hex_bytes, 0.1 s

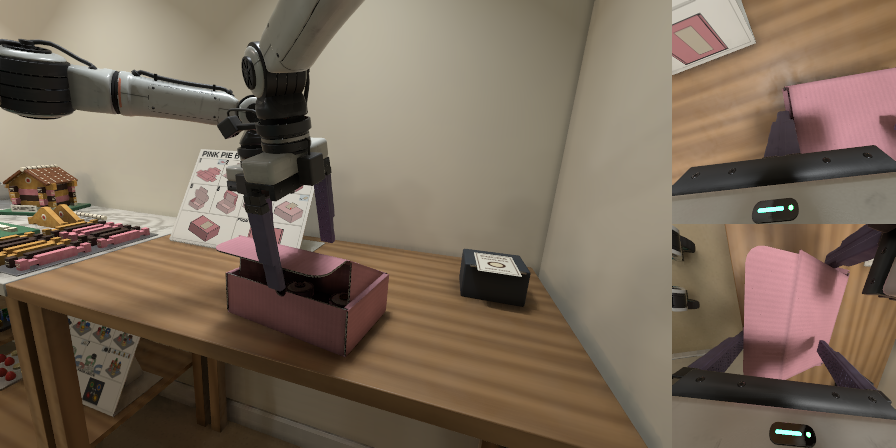R -42 169 476, 13 97 22, 48 -25 84, 128. L -133 213 627, 5 100 8, 86 -1 -51, 0. Base. Camera 301, 1 24 97, 100 -4 0

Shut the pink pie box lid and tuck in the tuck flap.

7FE85281584B7FF7FC000800800800800800800FF8800800800
